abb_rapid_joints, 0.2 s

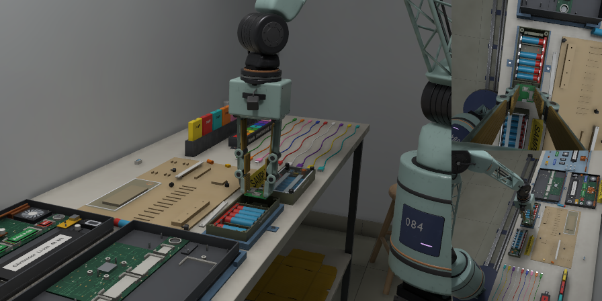R joints 14 26 123 0 31 -41, 620 -146 890, 0 0 -100, 47 -88 0, 42. Torso joints 15. Base. Camera 1403 696 1299, -61 -74 -28, -78 63 2
MoveAbsJ [13.8,26.0,122.7,-0.4,31.3,-41.3], vmax, fine, tool0;
g_MoveTo 41.8;
Set_torso [15.3];
Set_base [0.0,0.0,0.0];

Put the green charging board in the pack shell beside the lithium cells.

MoveAbsJ [13.8,26.3,122.8,-0.3,30.9,-41.3], vmax, fine, tool0;
g_MoveTo 33.0;
Set_base [0.0,-0.1,0.0];
